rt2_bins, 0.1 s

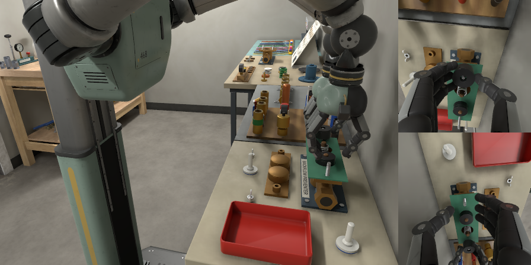R 582 -99 152, -2 1 -100, -100 0 2, 39, tips 0 -29 145, 23 28 147, 0 28 147, -23 28 147. L 584 103 115, -4 0 -100, 100 1 -4, 39, tips 0 27 144, 23 -21 146, 0 -29 147, -23 -21 146. Base. Camera 483 -725 468, -28 86 -42, 96 28 -5

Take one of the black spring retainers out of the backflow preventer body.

0 128 128 128 128 128 128 175 128 128 128 128 128 128 128 128 128 128 128 128 128 128 126 128 128 128 205 128 131 129 128 128 128 128 124 129 128 128 128 128 128 128
